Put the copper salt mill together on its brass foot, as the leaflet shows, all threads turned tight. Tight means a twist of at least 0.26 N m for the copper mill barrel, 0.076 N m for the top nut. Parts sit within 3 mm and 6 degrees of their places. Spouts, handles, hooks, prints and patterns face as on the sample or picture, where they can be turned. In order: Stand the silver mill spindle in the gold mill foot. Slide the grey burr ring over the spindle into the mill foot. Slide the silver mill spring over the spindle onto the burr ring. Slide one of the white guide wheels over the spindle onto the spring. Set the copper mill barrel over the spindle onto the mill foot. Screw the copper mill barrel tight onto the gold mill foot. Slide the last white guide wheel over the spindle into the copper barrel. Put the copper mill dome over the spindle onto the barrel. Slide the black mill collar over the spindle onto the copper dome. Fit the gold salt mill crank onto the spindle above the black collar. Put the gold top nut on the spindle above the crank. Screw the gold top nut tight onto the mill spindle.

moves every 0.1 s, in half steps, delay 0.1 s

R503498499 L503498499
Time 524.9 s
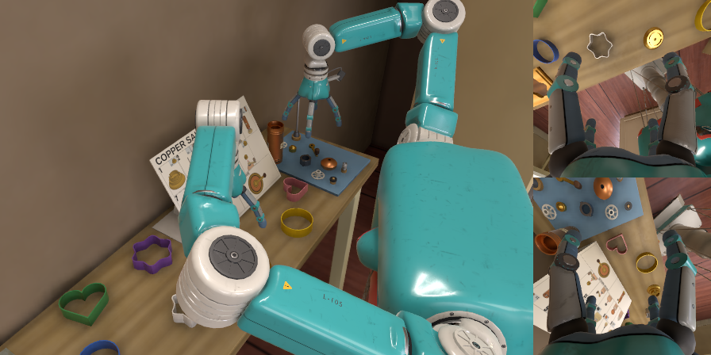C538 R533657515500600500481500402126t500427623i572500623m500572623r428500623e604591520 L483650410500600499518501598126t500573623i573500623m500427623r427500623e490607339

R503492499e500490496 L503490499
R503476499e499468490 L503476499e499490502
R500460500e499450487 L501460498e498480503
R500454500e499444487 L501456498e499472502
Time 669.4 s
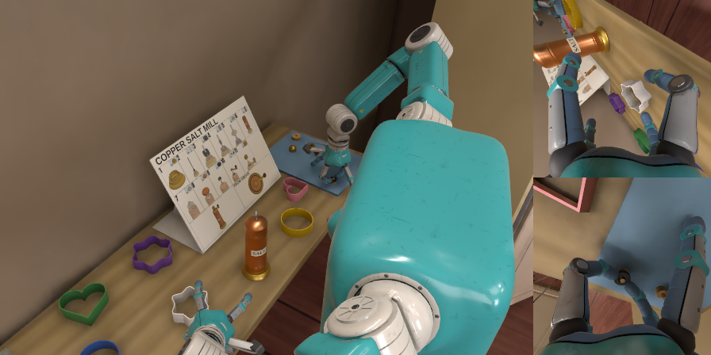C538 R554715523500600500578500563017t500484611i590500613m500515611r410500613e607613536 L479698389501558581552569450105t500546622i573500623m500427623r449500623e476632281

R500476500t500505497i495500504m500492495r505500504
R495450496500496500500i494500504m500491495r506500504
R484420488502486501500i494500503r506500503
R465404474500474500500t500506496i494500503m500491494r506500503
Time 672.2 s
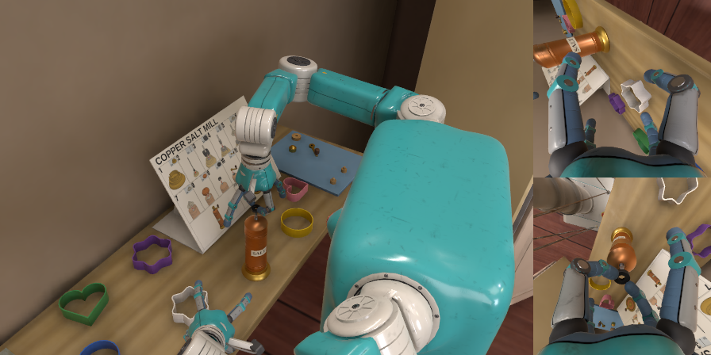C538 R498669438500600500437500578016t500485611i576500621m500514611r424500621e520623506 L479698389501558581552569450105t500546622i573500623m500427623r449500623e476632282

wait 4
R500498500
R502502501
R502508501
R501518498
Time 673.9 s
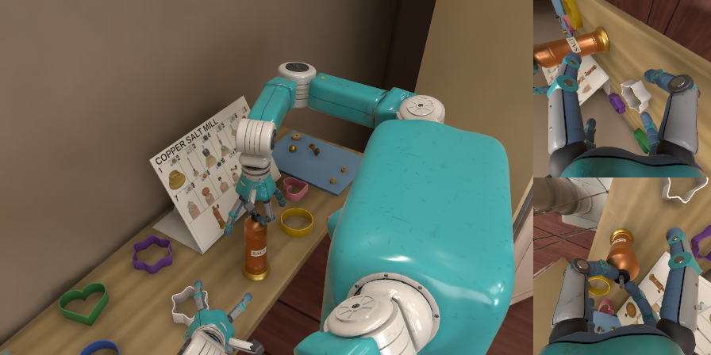C538 R497675438500600500438500578016t500485611i576500621m500514611r424500621e520626506 L479698389501558581552569450105t500546622i573500623m500427623r449500623e476632282

Rt500492508i498500501m500506508r502500501
Rt500468515m500531515r503500501
Rt500451512i497500501m500546514r503500501
Rt500455504m500547505
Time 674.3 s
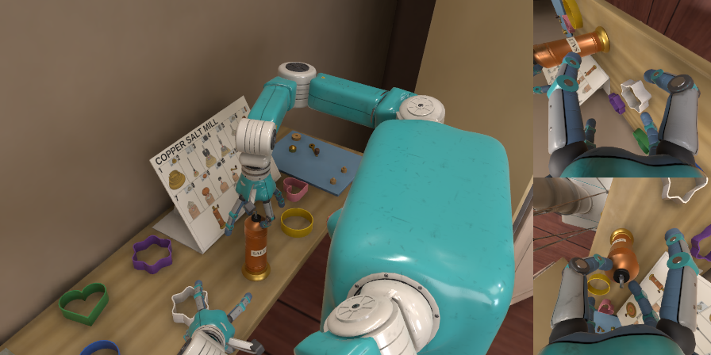C538 R497675438500600500438500578070t500456626i574500622m500539626r427500622e520626506 L479698389501558581552569450105t500546622i573500623m500427623r449500623e476632282

Rt500474498m500530498
Rt500488497m500518496
Rt500495498m500509497
hold
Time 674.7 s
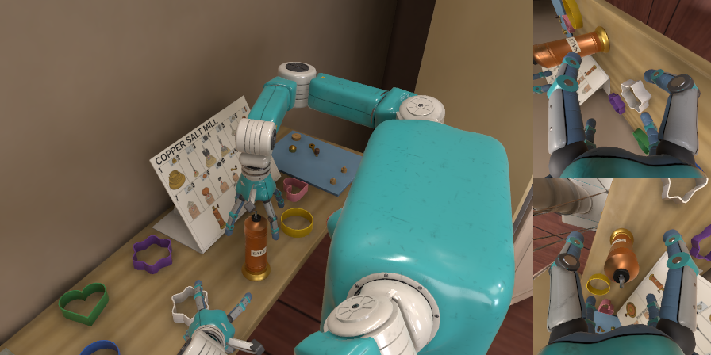C538 R497675438500600500438500578126t500428624i573500623m500570624r427500623e520626506 L479698389501558581552569450105t500546622i573500623m500427623r449500623e476632282

R503486500t500508499i491500500m500493499r509500500
R503466500t500512500i487500501m500489500r513500501
R503452502500502500500t500511500i488500500m500489500r512500500
R506450509500504500500t500508500i489500500m500489500r511500500
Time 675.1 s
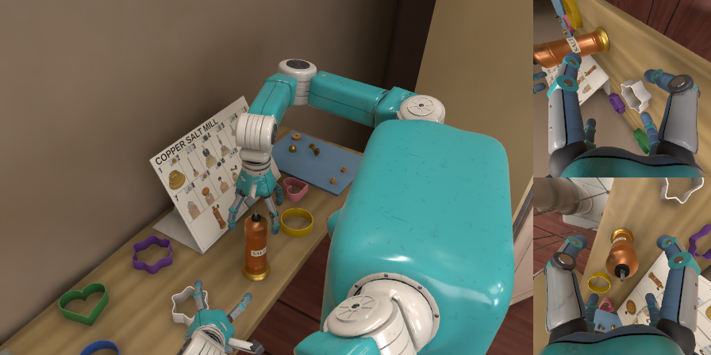C538 R498669438500600500438500578109t500439623i561500624m500561624r439500623e520623506 L479698389501558581552569450105t500546622i573500623m500427623r449500623e476632282

R515462531500512500500t500506500i489500500m500489500r511500500
R525476561500524500500t500505500i489500500m500489500r511500500
R536488589500536500500t500505500i489500500m500489500r511500500e569486575
R545496608500550500500t500507500i489500500m500489500r511500500
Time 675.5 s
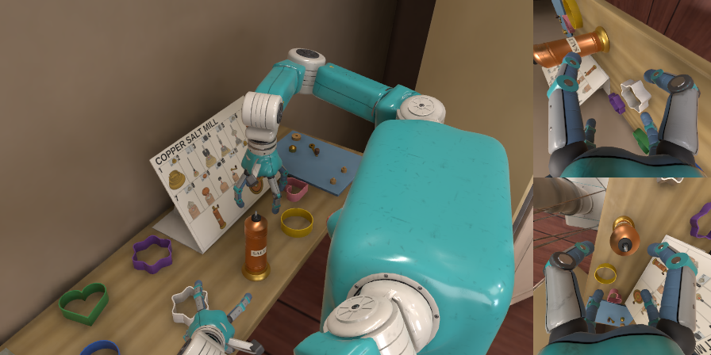C538 R502664450500600500452500588089t500446624i549500623m500549624r451500623e529619517 L479698389501558581552569450105t500546622i573500623m500427623r449500623e476632282

R549504616500560500500t500508500i488500500m500489500r512500500
R549510616500566500500t500508500i488500500m500488500r512500500
R547512612501568498500t500508500i488500500m500488500r512500500
R545512608501570498500t500509500i494500500m500494500r506500500
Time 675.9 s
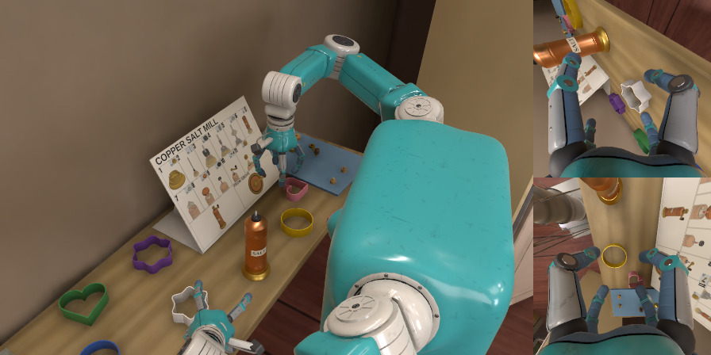C538 R513666475500600500498500600066t500456624i535500624m500535624r465500624e555618534 L479698389501558581552569450105t500546622i573500623m500427623r449500623e476632282

R544514602500572500500t500512500i494500500m500494500r506500500
R541516600500572500500t500512500
R539516598500570500500t500505499i491500498m500490498r509500498
R541518597500570500500t500515494i476500490m500475490r524500490
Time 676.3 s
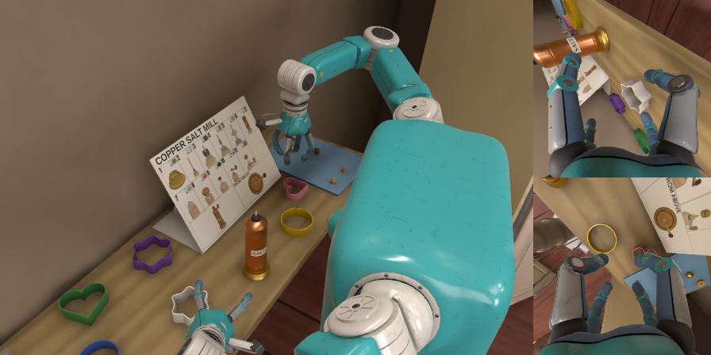C538 R521670497500600500550500587047t500468623i529500623m500529623r471500623e581615539 L479698389501558581552569450105t500546622i573500623m500427623r449500623e476632282

R541520597502572501500t500503500i501500500m500500499r499500500
R539522596502572501500i507500502m500507502r493500502
R541526597500570500500
R539528598500570500500
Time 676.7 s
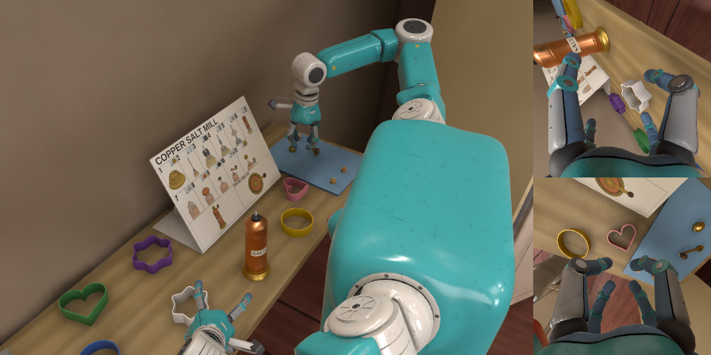C538 R529675516499600500584500554039t500472623i525500622m500525622r475500622e596611538 L479698389501558581552569450105t500546622i573500623m500427623r449500623e476632282

R540532601500570500500
R543538604500570500500
R542546605500568500500
R543554604500564500500
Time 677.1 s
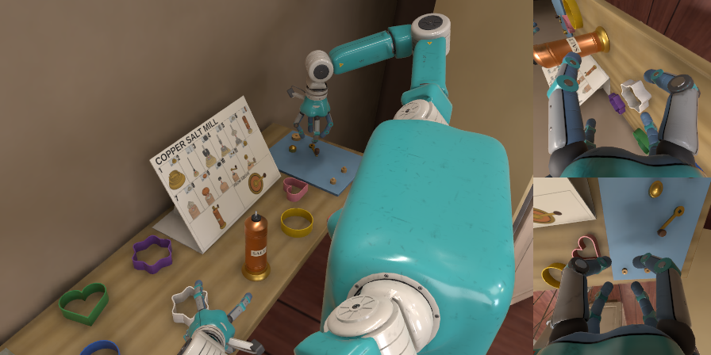C538 R539684541500600500600500498043t500471623i528500623m500528623r472500623e607606534 L479698389501558581552569450105t500546622i573500623m500427623r449500623e476632282

R538564593501556498500
R532574575503546500500
R520572550502532501500
R511554523500516500500
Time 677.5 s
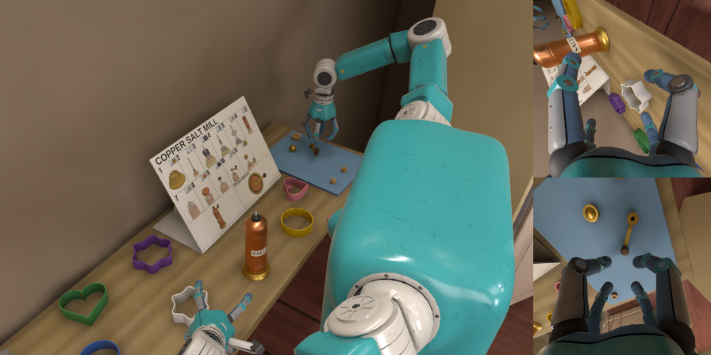C538 R546700558500600500593500463043t500471623i529500623m500528623r472500623e606611536 L479698389501558581552569450105t500546622i573500623m500427623r449500623e476632282

R502532504500506500500
R500514500
R500506500
hold
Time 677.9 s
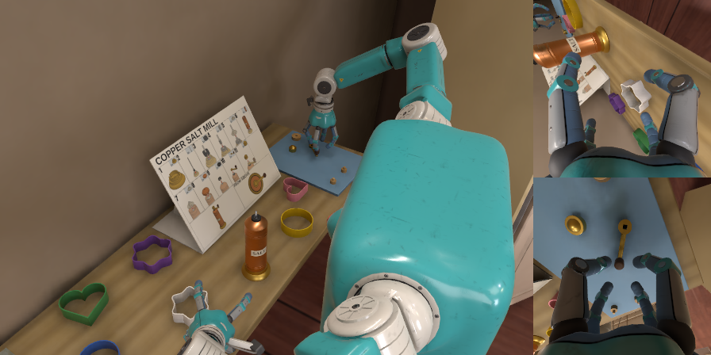C538 R546705558500600500592500461043t500471623i529500623m500528623r472500623e604614537 L479698389501558581552569450105t500546622i573500623m500427623r449500623e476632282

hold
hold
R496512499t500506500i496500500m500495500r504500500e490502503
R493528500
R493530500t500506500i495500500m500495500r504500500
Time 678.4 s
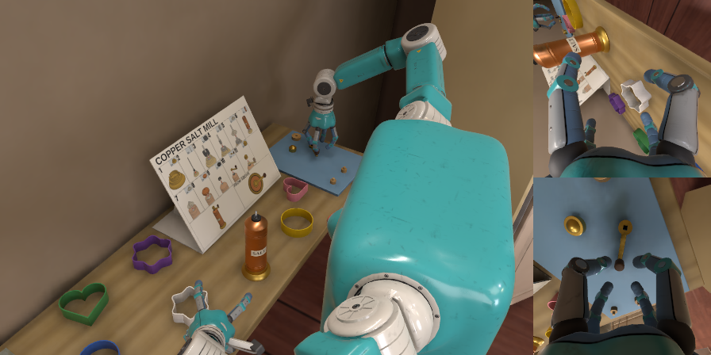C538 R546707558500600500592500461038t500474624i527500623m500526623r473500623e602615538 L479698388501558581552569450105t500546622i573500623m500427623r449500623e476632282

R497526500t500506500i495500500m500495500r505500500
R500512500t500506500i495500500m500495500
R501502498t500506500i495500500m500495500r505500500
Rt500506500i495500500m500495500r505500500
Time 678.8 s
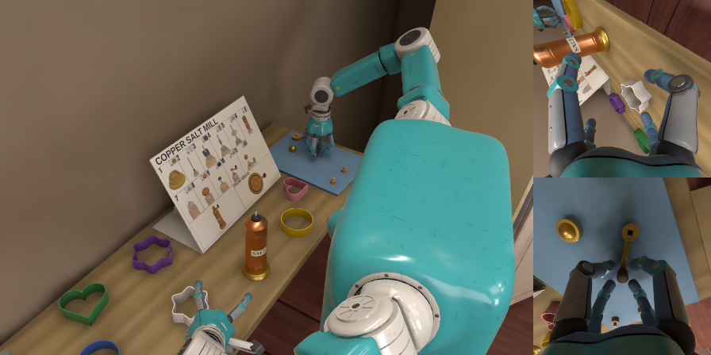C538 R545712558500600500592500461025t500482624i522500623m500521623r478500623e601617538 L479698389501558581552569450105t500546622i573500623m500427623r449500623e476632282

Rt500506500i495500500m500495500r505500500
Rt500506500i495500500m500495500r505500500
Rt500506500i495500500m500494500r505500500
Ri495500500m500496500r505500500
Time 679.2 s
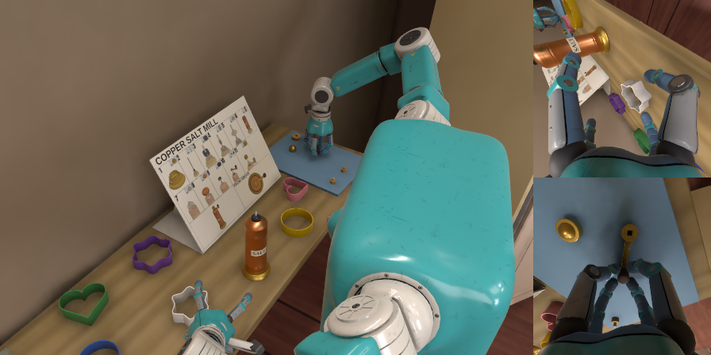C538 R545712558500600500592500461014t500489624i516500623m500516624r483500623e601617538 L479698389501558581552569450105t500546622i573500623m500427623r449500623e476632282

Rt500500499i495500500m500499499r505500500
Ri499500500r505500500
Rr505500500
Rt500507497i492500496m500491496r507500496
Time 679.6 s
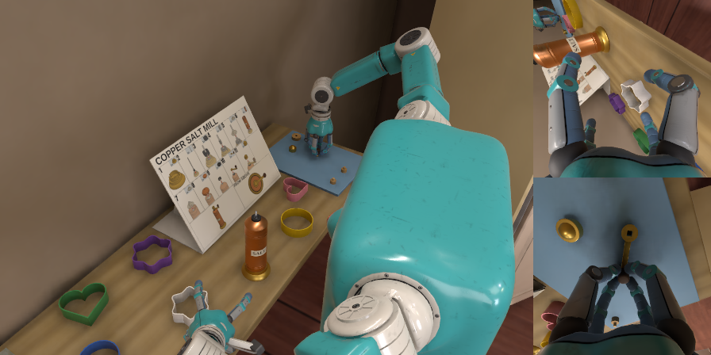C538 R545712558500600500592500461014t500488624i514500624m500516624r488500624e601617538 L479698389501558581552569450105t500546622i573500623m500427623r449500623e476632282

Rt500515492i480500488m500479489r517500489
Rt500518490i475500484m500475485r522500485
Rr521500486
hold
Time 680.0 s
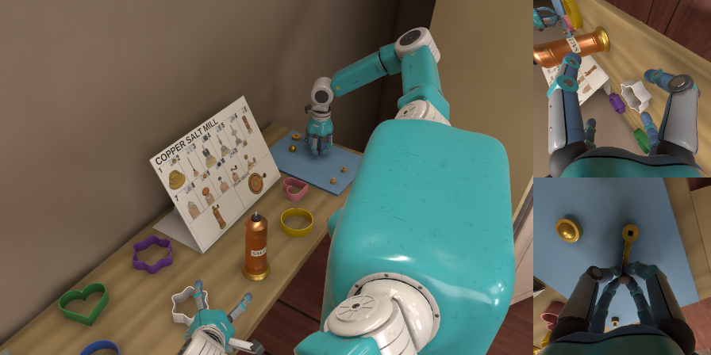C538 R545712558500600500592500461010t500491623i513500623m500514623r490500622e601617538 L479698389501558581552569450105t500546622i573500623m500427623r449500623e476632282

R500496500t500515491
R500482500
R500464497500496500500
R496436482500486500500
R490414463500476500500
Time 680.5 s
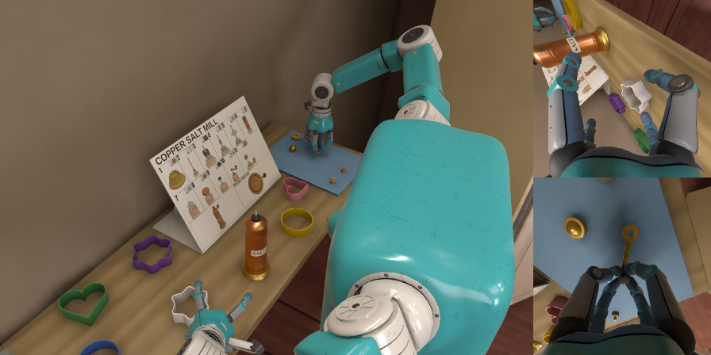C538 R544705557500600500594500465010t500491623i513500623m500514623r490500622e603613537 L479698389501558581552569450105t500546622i573500623m500427623r449500623e476632282

R483406438500466500500
R477408416500456500500
R471418401500448500500t500516490i475500483m501474484r521500485
R468428395500444500500t500518489i472500481m501472482r524500483
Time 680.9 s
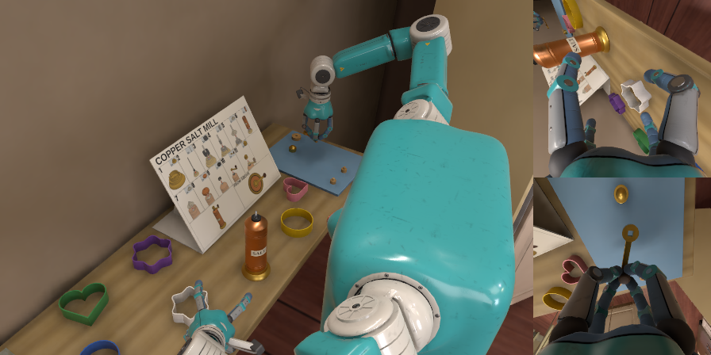C538 R539685540500600500600500496009t500491623i513500623m500514623r490500622e607606534 L479698389501558581552569450105t500546622i573500623m500427623r449500623e476632282

R467436389500440500500t500520487i470500478m501469479r526500480
R465442385500438500500t500521486i469500477m501468478r527501479
R465446382498436499500t500515491i475501484m501475485r520501486
R465450382498434499500i476501485m501476485r519501487
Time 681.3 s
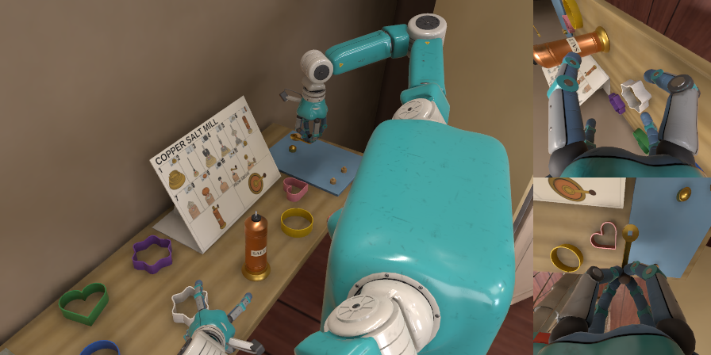C538 R531673515500600500591500541009t500491623i513500623m500514623r490500622e600608536 L479698389501558581552569450105t500546622i573500623m500427623r449500623e476632282

R463456381500432500500i475501484m502475484r521501486e407522516
R463460378500434500500i476501485m502476485r520501487e384522509
R464462377498436499500i476501484m502476485r520501487e370520498
R463464378498438499500i476501484m502476485r520501487e359516483
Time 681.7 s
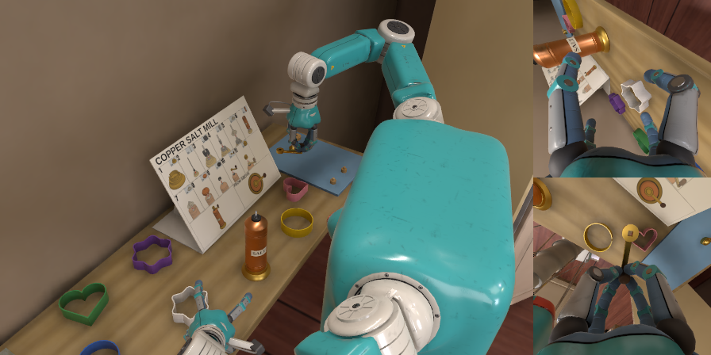C538 R523664489500600500560500580009t500491623i513500623m500514623r490500622e576613538 L479698389501558581552569450105t500546622i573500623m500427623r449500623e476632282

R463468378500440500500t501515491i476501484m502476485r520501487e352512465
R462472376500444500500t501515491i476501484m502476485r520501487e352506448
R464478374500450500500t501515491i476501484m502476485r520501487e359496431
R464484377500456500500t501515491i476501484m502476485r520501487
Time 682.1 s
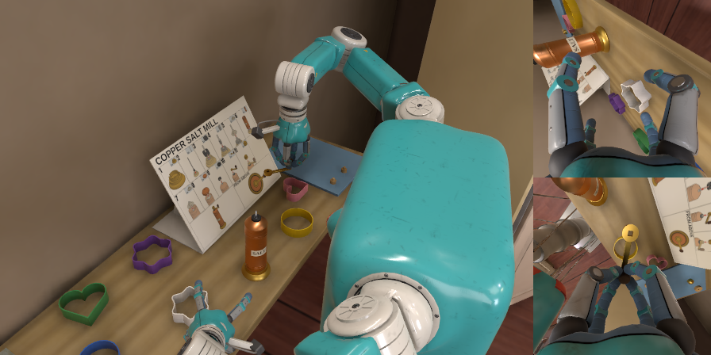C538 R515658462500600501521499598009t500491623i513500623m500514623r490500622e544614527 L479698389501558581552569450105t500546622i573500623m500427623r449500623e476632282

R470496396498466499500t501515491i476501484m502476485r520501487
R476506421497476500500t501515491i476501484m502476485r520501487
R488514456499488502500t501515491i476501484m502476485r520501487
R497518483499496502500t501515491i476501484m503476485r520501487
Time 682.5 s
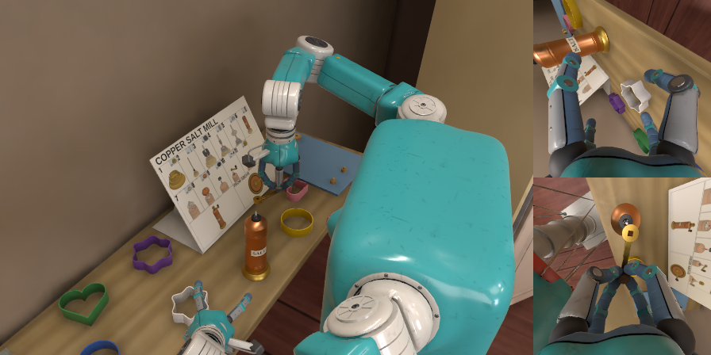C538 R509660445500600501502499600009t500491623i513500623m500514623r490500622e528615514 L479698389501558581552569450105t500546622i573500623m500427623r449500623e476632282

R501516496t501515491i476501484m503476485r520501487
R501510498t501515491i476501484m503476485r520501487
R501504498t501515491i476501484m503476485r520501487
R503502500500498500500t501515491i476501484m503476485r520501487
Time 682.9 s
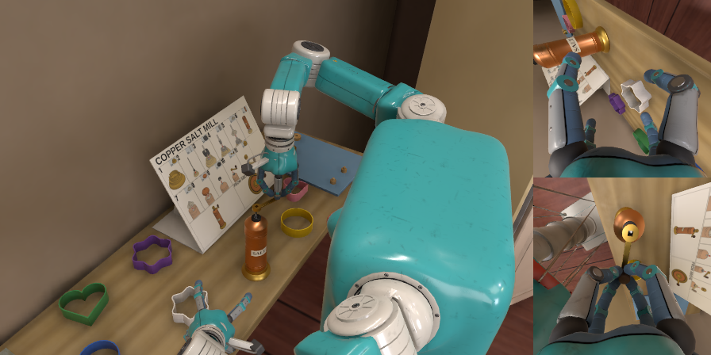C538 R509662444500600500502500600009t500491623i513500623m500514623r490500622e527616514 L479698389501558581552569450105t500546622i573500623m500427623r449500623e476632282

Rt501515491i475501484m503476485r520501487
R502498501500500500500t501514491i475502484m503476485r519502487
Rt501514491i475502484m503476485r519502487
Rt501514491i475502484m503476485r519502487
Rt501514492i475502484m503476485r519502487
Rt501514492i475502484m503476485r519502488
Rt501514492i475502484m503476485r519502488
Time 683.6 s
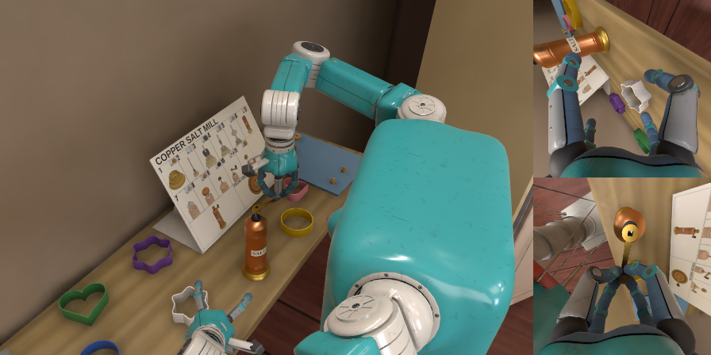C538 R509663445500600500502500600010t500491623i513500623m500514623r490500622e527617514 L479698389501558581552569450105t500546622i573500623m500427623r449500623e476632282

Rt501515492i475502484m503476485r519502488
Rt501514492i475502484m503476485r519502488 Lt500507501i496500500m500504500r505500500
R500498500t501514492i475502484m503475485r519502488 Lt500499501i488500500m500512500r513500500
R499502502t501514491i475502483m504475484r519502487 Lt500498501i488500500m500512500
R499504502t501514491i475502483m504475484r519502487 Li489500499m500511499r512500500
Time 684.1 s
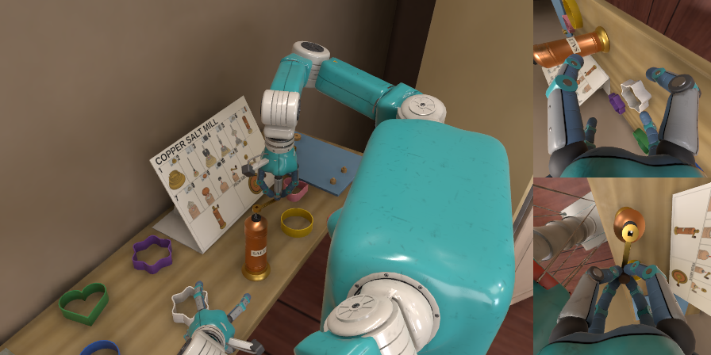C538 R509663445500600500502500600010t500491623i513500623m500514623r490500622e527617514 L479698389501558581552569450099t500548623i565500624m500435624r456500623e476632282

R500504500t501514491i475502483m504475484r519502487 Lt500499500i489500499m500511499r512500500
R503504500t501514492i475502484m504475485r519502488 Li489500500m500511500r512500500
R503506500t501514492i475502484m504475485r519502488 Lt500498500i487500500m500513500r512500500
R500510500t501514492i475502483m504475485r519502488 Lt500495500i487500500m500513500r512500500
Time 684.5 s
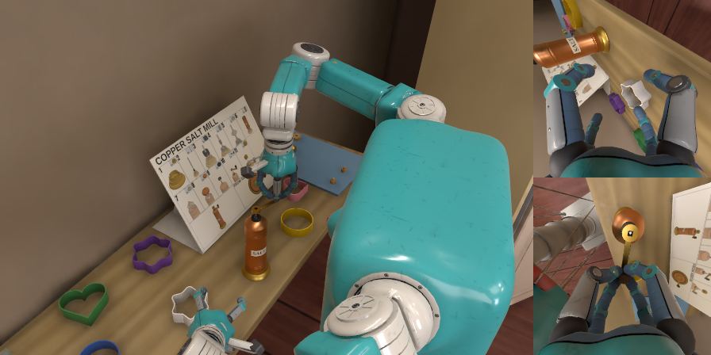C538 R509665445500600500502500600010t500491623i513500623m500514623r490500622e527618514 L479698389501558581552569450083t500546623i551500623m500449623r470500623e476632282

R501512498t501514492i475502483m504475485r519502488 Lt500493500i488500500m500512500r512500500
R502508497500504500500t501514492i475502483m504475485r519502488 Lt500489500i488500500m500512500r512500500
R505506496500510500500t501514492i474502483m504475484r519502488 Lt500488500i488500500m500512500r512500500
R506504492500520500500t501514492i474502483m504475484r519502488 Lt500488500i488500500m500512500r506500500
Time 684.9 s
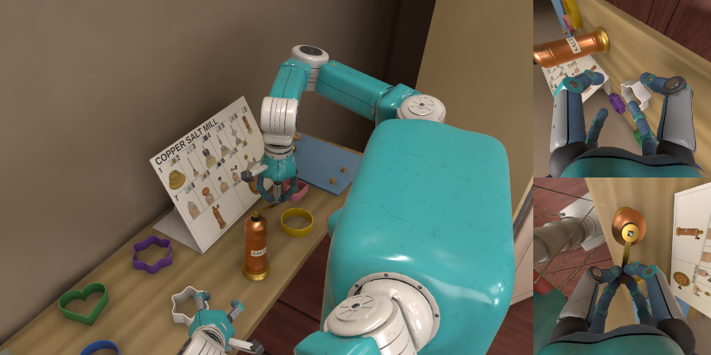C538 R509667445500600500504500600010t500491623i513500623m500514623r490500622e527619514 L479698389501558581552569450059t500536623i537500623m500463623r483500624e476632282

R507502488500528500500t501514492i474502483m504475484r519502488 Lt500488500i488500500m500512500r506500500
R507500483500538500500t501514492i475502483m504475484r519502488 Lt500488500i488500500m500512500
R508500479500548500500t501514492i475502483m504475484r519502488 Lt500488500i488500500m500512500
R508500476500552500500t501514492i475502483m504475484r519502488 Lt500488500i488500500m500512500
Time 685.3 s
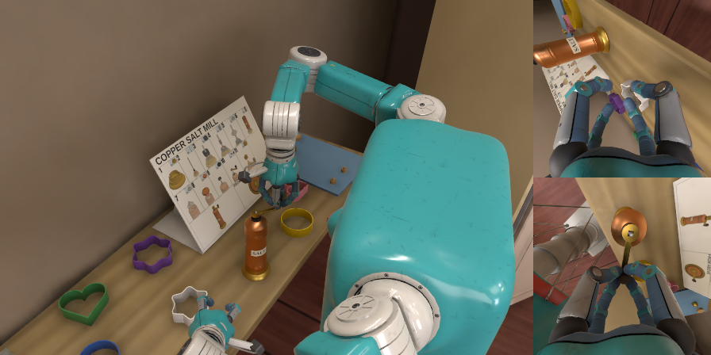C538 R510668442500600500528500596010t500491623i512500623m500514623r490500622e525619512 L479698389501558581552569450030t500521623i523500623m500477623r489500624e476632282

R506498475500554500500t501514492i475502483m504475484r519502488 Lt500495500r502500499
R503498472500556500500t501514492i475502483m504475484r519502488 Lt500491495i486500493m500514493r514500492
R500498473500556500500t501514492i475502483m504475484r519502488 Lt500496500i496500500m500504500r500500499
R497496473500556500500t501514492i475502483m504475484r519502488 Lt500492496i489500494m500511494r509500494
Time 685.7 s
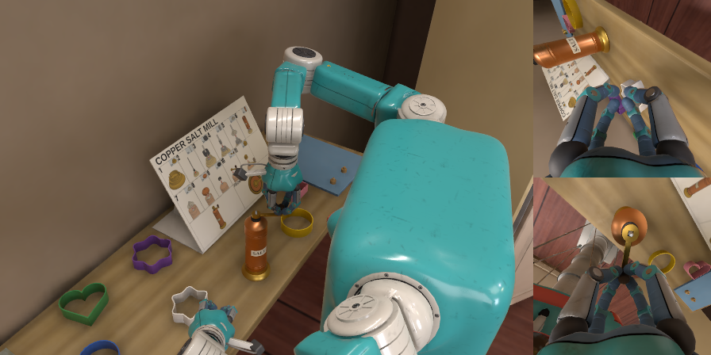C538 R511668436500600500564500577010t500491623i512500623m500514623r490500622e521618507 L479698389501558581552569450007t500510621i509500621m500490621r496500621e476632282

R493496475500556500500t501514492i475502483m504475484r519502488 Lt500490494i486500492m500515491r513500491
R491498476500556500500t501514492i475502483m504475484r519502488 Lt500500501i501500502m500500501r496500502
R489498477500556500500t501514492i474502483m504475484r519502488 Lt500500501i502500501m500500501r499500501
R488498479500552500500t501514492i474502483m504475484r519502488 Lt500499500i501500500m500501500
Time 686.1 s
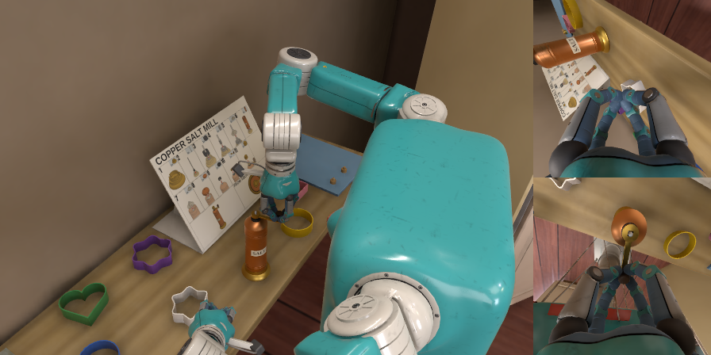C538 R509668431500600500587500549010t500491623i512500623m500514623r490500622e519616503 L479698389501558581552569450004t500509622i507500620m500491621r495500620e476632282

R489496482502546501500t501514492i474502483m504475484r519502488 Lt500500501i502500502m500500501r497500502
R492496487500534503500t501514492i474502483m504475484r519502488
R494498491499522502500t501514492i474502483m504475484r519502488
R498498496500512500500t501514492i474502482m504475484r519502488
